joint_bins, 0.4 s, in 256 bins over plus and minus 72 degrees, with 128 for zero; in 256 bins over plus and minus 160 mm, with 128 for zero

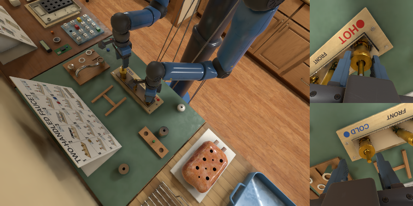R joints -28 -4 119 1 -113 -156, 365 -60 1010, 4 3 -100, -8 100 3, 56. L joints -15 -18 122 0 -103 160, 316 152 955, 1 -1 -100, 56 83 0, 40. Torso joints 830. Base. Camera 555 446 1702, -30 -30 -91, -87 47 13

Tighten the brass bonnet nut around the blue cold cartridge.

124 131 118 127 131 118 153 128 128 128 128 128 128 79 128 128 128 128
